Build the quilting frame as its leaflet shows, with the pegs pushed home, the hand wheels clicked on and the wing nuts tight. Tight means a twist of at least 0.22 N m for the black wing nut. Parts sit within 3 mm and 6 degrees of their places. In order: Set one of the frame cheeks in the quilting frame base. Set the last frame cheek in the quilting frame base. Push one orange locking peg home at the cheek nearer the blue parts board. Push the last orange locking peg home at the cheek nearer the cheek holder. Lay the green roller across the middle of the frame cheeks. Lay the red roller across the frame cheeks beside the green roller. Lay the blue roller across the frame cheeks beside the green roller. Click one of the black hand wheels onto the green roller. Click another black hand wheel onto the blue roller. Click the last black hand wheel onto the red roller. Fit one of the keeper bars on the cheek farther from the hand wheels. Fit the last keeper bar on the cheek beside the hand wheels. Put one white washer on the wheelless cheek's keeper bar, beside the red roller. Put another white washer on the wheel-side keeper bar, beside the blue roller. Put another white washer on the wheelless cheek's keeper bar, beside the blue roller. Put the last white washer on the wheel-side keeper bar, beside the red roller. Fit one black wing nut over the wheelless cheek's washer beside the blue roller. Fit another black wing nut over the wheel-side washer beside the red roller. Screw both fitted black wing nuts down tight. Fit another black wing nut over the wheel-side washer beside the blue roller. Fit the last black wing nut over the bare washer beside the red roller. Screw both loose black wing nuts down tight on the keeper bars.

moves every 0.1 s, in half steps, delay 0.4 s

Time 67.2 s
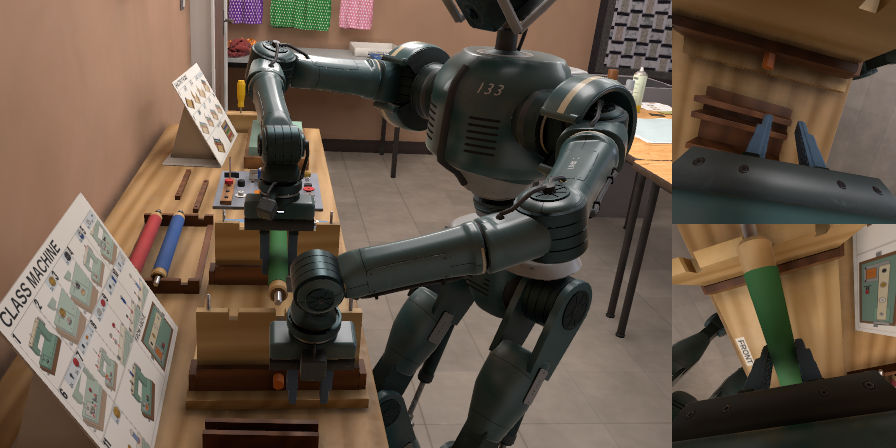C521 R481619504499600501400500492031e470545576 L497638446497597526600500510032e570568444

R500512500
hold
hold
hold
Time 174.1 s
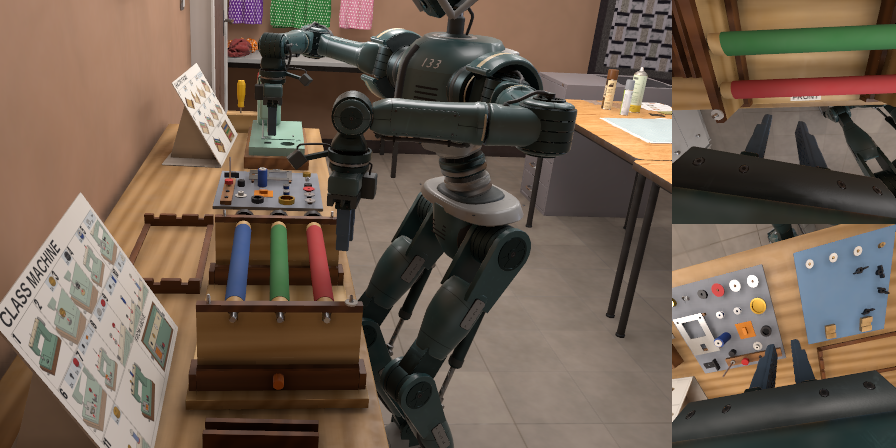C521 R463602673500600500509500400021e486551744 L508604508500600500520500598034e583551506

L488500609502528499500
L488500604502528499500
L489502606501528502500e436486518
L489504606501528502500
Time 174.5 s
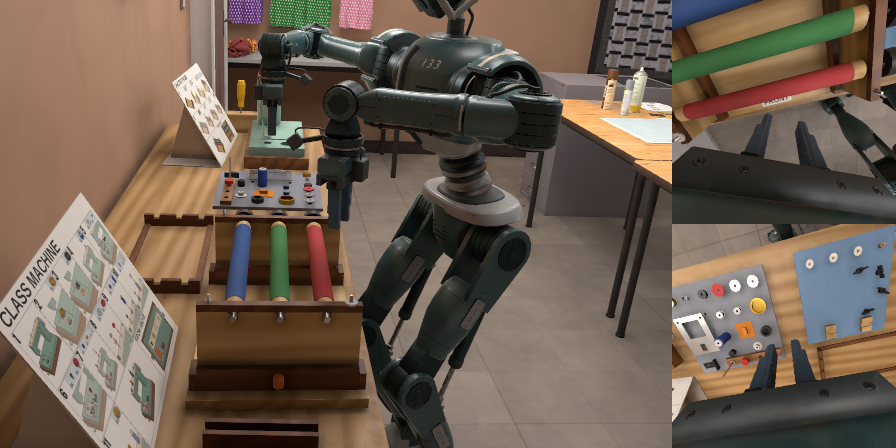C521 R463602673500600500509500400021e486551744 L506604531500600500540500592034e577549507

L489508606500528500500
L487516607502530499500
L487526602502530499500
L490532599500528500500
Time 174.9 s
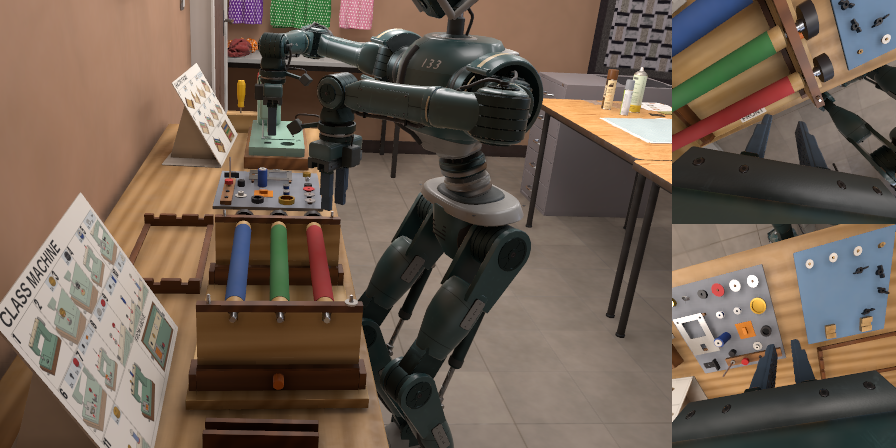C521 R463601673500600500509501400021e486551744 L503604553500600500559500581034e564548510

L490540599500528500500e419510554
L489546597502528499500
L490550593503528501500
L490550595501530502500
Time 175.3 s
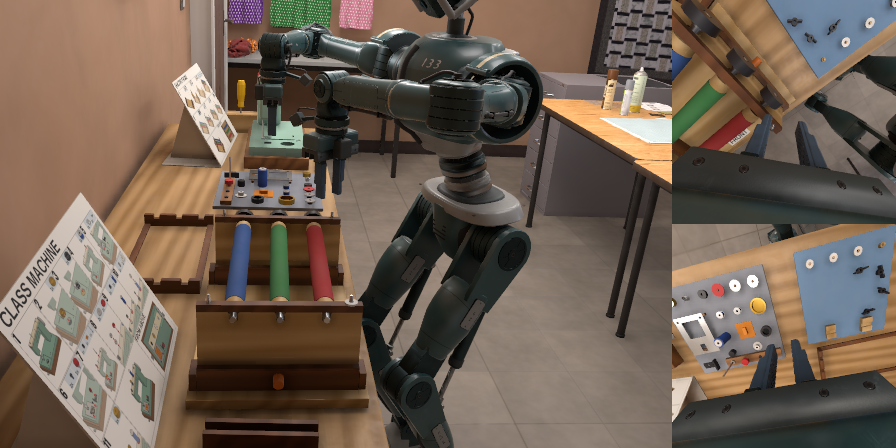C521 R463602673500600500509501400021e486551744 L501607575501600500575500567034e547548517

L490550593501528502500
L490550595500528500500
L492550594500528500500
L490550595500530500500
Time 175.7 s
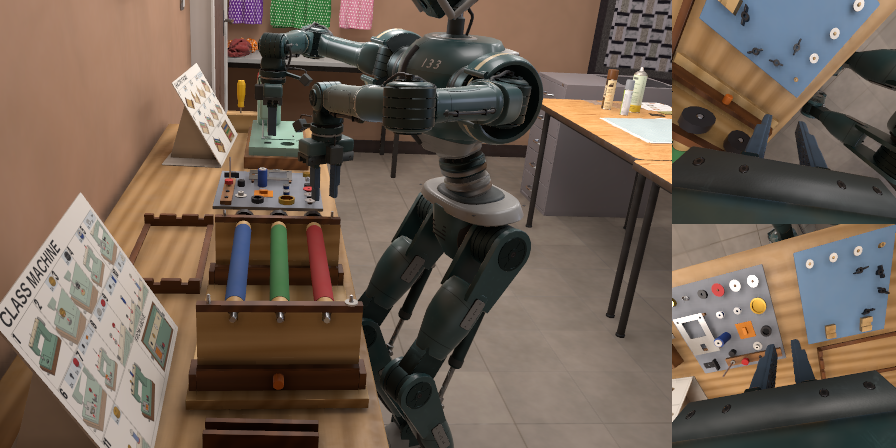C521 R463602673500600500509501400021e486551744 L499617596501600500587499550034e531551529

L491548590503528501500
L493546585503526501500
L493534567501520502500
L493522543500512500500
